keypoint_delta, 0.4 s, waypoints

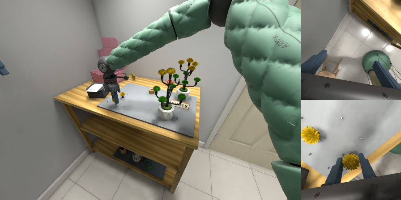R -211 358 511, 0 100 0, 58 0 -81, 37. L -619 138 381, 0 100 0, 100 0 -1, 110. Base. Head 1 35. Camera 421, 0 57 82, 100 -1 0

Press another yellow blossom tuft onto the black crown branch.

R603413449504500481495500519 L501499500500501499500501499 B500500500
